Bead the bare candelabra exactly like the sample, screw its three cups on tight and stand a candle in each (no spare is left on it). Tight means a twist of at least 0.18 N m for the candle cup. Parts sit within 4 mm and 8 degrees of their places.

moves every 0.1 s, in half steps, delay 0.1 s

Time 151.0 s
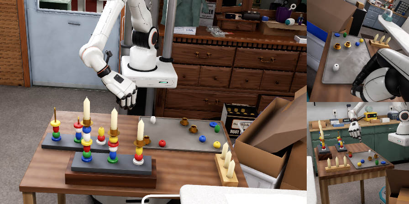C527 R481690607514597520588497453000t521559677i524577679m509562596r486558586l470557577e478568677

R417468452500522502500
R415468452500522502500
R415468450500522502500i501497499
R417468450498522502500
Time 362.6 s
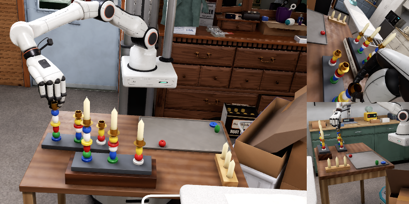C527 R418671569506600499578495438009t519545677i523587678m509564599r486559588l469558580e451597663

Rt502498499i498504500
Rt500496499i500505500
Rt497497500i503504500
Rt490500500i509501500
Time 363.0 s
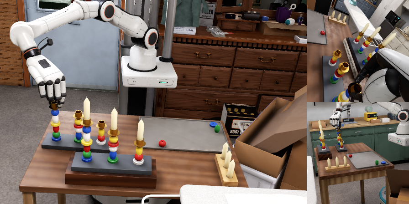C527 R418670568506600499578495438015t518541676i524592678m510564599r486559588l469558580e451597663

Rt484505500i514495500
Rt484510500i515491500
Rt491510500i509491500
Rt500510500i501491499
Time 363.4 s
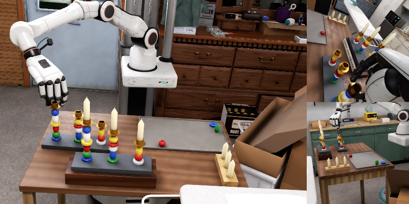C527 R418671568506600499578495438003t501549676i540584678m509564599r486559588l469558580e451597663

Rt508511499i495490498
Rt510512499i494489497
R504498502t511507500i496494499
Rt511506499i496495498
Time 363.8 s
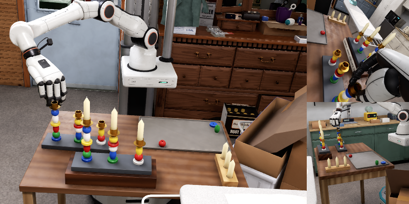C527 R417670569506600499578495438000t503552677i536578678m509564599r486559588l469558580e451597663

Rt512506499i495496498
Rt512507498i494496497
Rt513508498i494495497
Rt514509497i494494497
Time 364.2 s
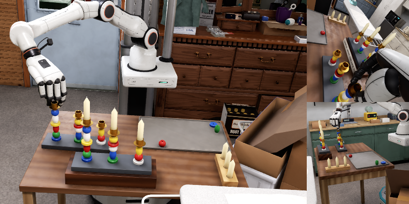C527 R418671569506600499578495438004t508548677i531583678m509564599r486559588l469558580e451597663

Rt514510497i494493497
Rt512511497i494492497
Rt510512497
Rt503499499i498503500
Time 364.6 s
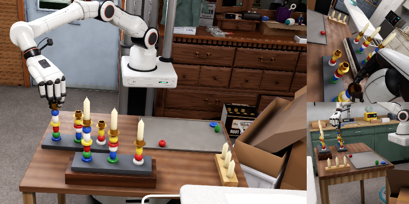C527 R418671569506600499578495438009t519545677i523586678m509564599r486559588l469558580e451597663

Rt501496499i500506500
Rt498496499i501505500
Rt493499500i506502500
Rt486503500i512497500
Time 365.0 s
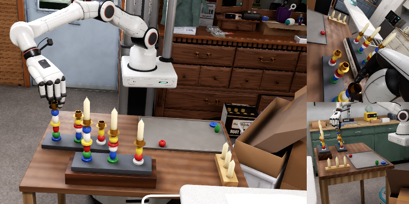C527 R418671568506600499578495438015t518541676i524591678m509564599r486559588l469558580e451597663

Rt483508500i515493500
Rt487510500i511491500
Rt496510500i504491499
Rt505511499i497490498
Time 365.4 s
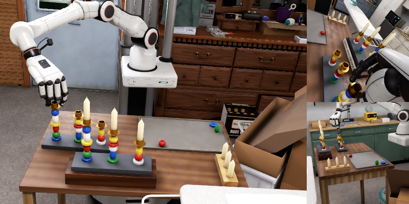C527 R418671568506600499578495438001t500550677i539582678m509564599r486559588l469558580e451597663

Rt510511499i494489497
Rt511508499i495493498
Ri497495498
Rt512506499i496495498
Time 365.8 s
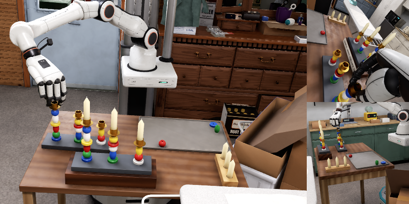C527 R417671569506600499578495438000t503552676i536579678m509564599r486559588l469558580e451597663

Rt512507499i495496498
Rt514507498i494496497
Rt514508498i493495497
Rt514509497i493494497
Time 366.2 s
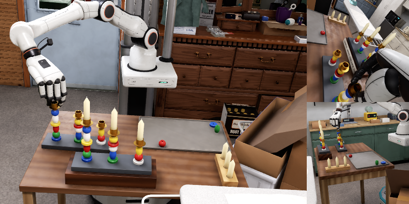C527 R418671569506600499578495438006t511546677i529584678m509564599r486559588l469558580e451597663

Rt513510497i494492497
Rt511512496i496491497
Rt504500499i497502500
Rt501497499i499505500
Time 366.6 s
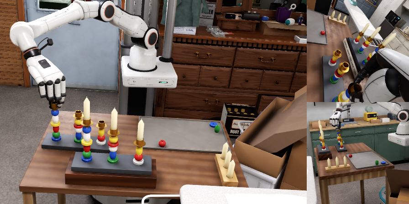C527 R418671569506600499578495438009t520545677i522587678m509564599r486559588l469558580e451597663

Rt500496500i500506500
Rt496498500i504504500
Rt489501500i510499500
Rt484507500i515494500
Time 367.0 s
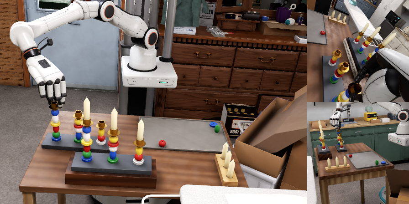C527 R418671568506600499578495438015t515541676i527592678m509564599r486559588l469558580e451597663

Rt485510500i514491500
Rt492510500i507491500
Rt501510500i499490499
Rt508511499i494489497
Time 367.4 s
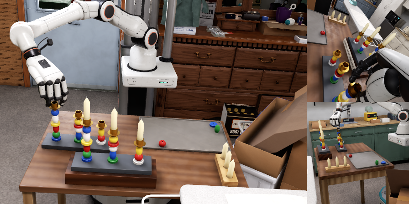C527 R418671569506600499578495438000t501551677i539581678m509564599r486559588l469558580e451597663

Rt510511499i494490497
Rt511507499i496495498
Rt511506499i496495498
Rt513506499i496496498
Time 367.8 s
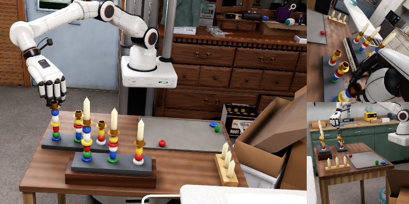C527 R418671569506600499578495438000t504551677i535580678m509564599r486559588l469558580e451597663

Rt513506498i494496497
Rt514507498i493496497
Rt515508497i493495497
Rt514510497i494493497
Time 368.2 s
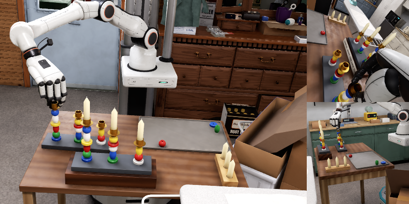C527 R418671569506600499579495438007t511546677i528585678m509564599r486559588l469558580e451597663

Rt513511497i496492497
hold
Rt504508498i499494498
Rt502500499i499502500
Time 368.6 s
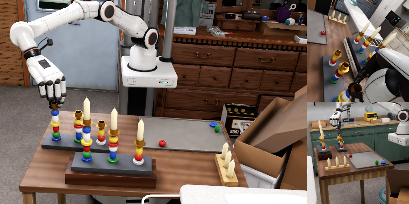C527 R418671569506600500579495438009t518545677i523587678m509564599r486559588l469558580e451597663

Rt501496499i499506500
Rt501496500
hold
hold
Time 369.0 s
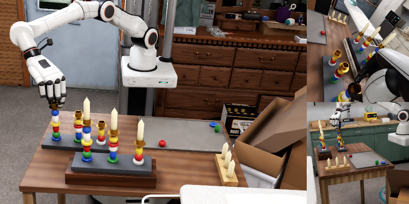C527 R418671568506600499578495438016t519540677i522592678m510564599r486559588l469558580e451597663

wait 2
Rt501500500m500500502r500499502l500499502
Rt502500500i499500500m499500503r500500503l500500502
Rm499500503r500500503l500500502
R502490502t501494500i499506500m499500503r500500503l500500502
R502474502t501490500i500510500
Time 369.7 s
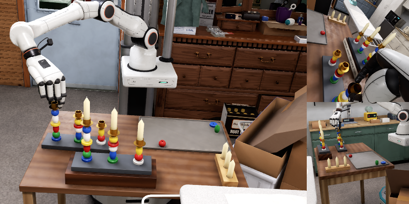C527 R418670568506600499578495438018t521539677i522594678m509563603r486558592l469557582e451597663

R502464502m500499502r500499502l501499501
R502464502t500495500l501499501
R502474502m500499501
Rm500499501
